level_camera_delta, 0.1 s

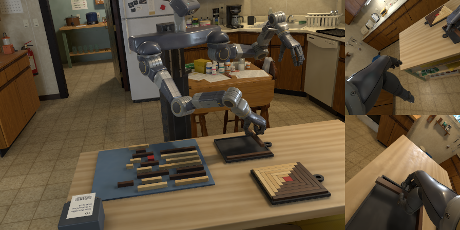R 318 652 1267, -1 100 6, 99 1 13, 4, tips 18 33 107, 19 59 108, 6 44 66, -10 41 60, -22 40 54. L 567 412 1611, 0 100 0, -42 0 91, 96, tips 15 12 123, 21 -106 124, 4 -106 125, -13 -107 122, -28 -104 102. Base. Camera 696, -3 38 92, 100 8 0

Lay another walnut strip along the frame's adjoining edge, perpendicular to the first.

R510507497500502500496t501503499i500497498m500500500r500500500l500500500 L500500500 B500500500
